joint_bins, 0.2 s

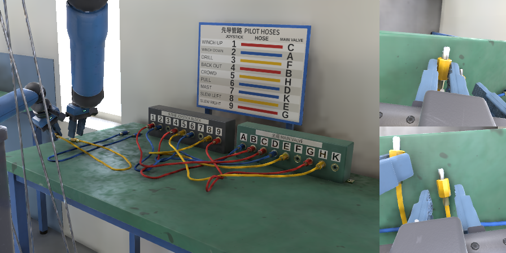R joints -34 30 65 10 -85 -44, 537 135 41, 5 24 -97, 98 -22 0, 34. L joints -5 -9 111 -5 -70 74, 497 199 37, 53 4 -84, 79 -36 49, 17. Torso joints 747. Base. Camera -865 -785 495, 92 29 -25, 31 -95 2

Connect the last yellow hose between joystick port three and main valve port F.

127 128 117 128 140 128 93 128 128 128 128 128 128 1 128 128 128 128
